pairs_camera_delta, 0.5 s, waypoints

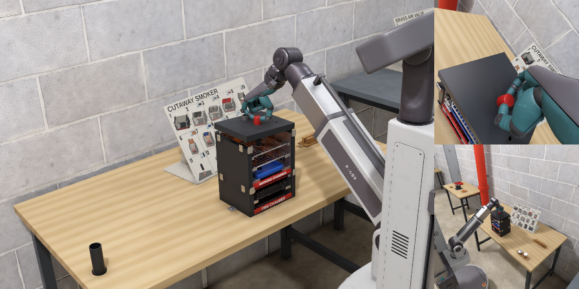R 130 -74 1773, 12 91 38, -85 -10 51, 1, tips 19 31 106, 18 63 105, 7 32 72, -8 28 68, -17 29 62. Base. Camera 959, -6 -91 -41

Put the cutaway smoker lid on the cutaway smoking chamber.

position x=+1 y=+17 z=+7 rotation rx=+0.2 ry=-0.1 rz=+0.2 grip=-1 thumb thumb_x=+3 thumb_y=+29 thumb_z=-22 index index_x=+7 index_y=-27 index_z=-23 middle middle_x=+0 middle_y=+0 middle_z=+0 ring ring_x=-1 ring_y=+0 ring_z=-3 little little_x=+2 little_y=+1 little_z=+2 | base forward=+0 left=+0 turn_left=+0.0
